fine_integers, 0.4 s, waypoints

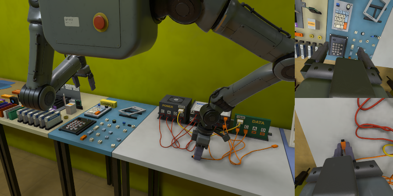R 234 -291 14, -2 14 -99, 99 16 0, 14. L 305 350 223, 26 0 -97, 0 -100 0, 94. Base. Camera -579 -399 593, 85 37 -36, 40 -92 1
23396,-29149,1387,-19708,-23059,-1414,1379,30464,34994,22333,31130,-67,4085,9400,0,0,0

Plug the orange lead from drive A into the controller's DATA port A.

23445,-29201,2436,-19729,-23039,-1414,36,30466,34985,22335,31129,-69,4085,9400,-19,1,-5
